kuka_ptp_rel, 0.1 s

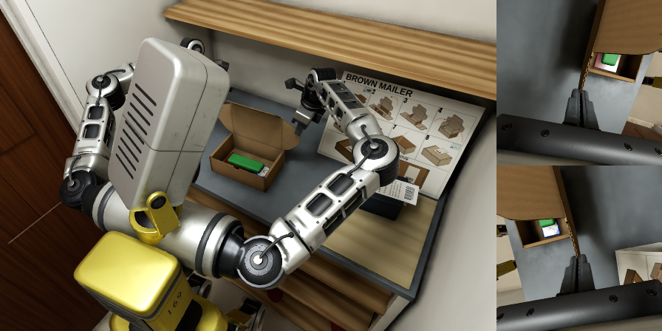R joints 112 32 -106 75 -63 78 -43, 540 -137 187, 8 25 -96, 99 -12 5, 2. L joints 109 30 -105 61 -61 85 -64, 568 174 187, 3 -26 -96, -100 6 -4, 2. Torso joints 378. Base. Camera -193 -334 838, 60 32 -73, 41 -91 -5

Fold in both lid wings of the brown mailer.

R: PTP_REL {A1 2.11, A2 2.33, A3 -1.35, A4 6.84, A5 -2.22, A6 -3.25, A7 11.18}
R: GRIP(0.0)
L: PTP_REL {A1 1.91, A2 3.82, A3 -1.06, A4 8.20, A5 -1.68, A6 -3.93, A7 10.80}
L: GRIP(0.0)
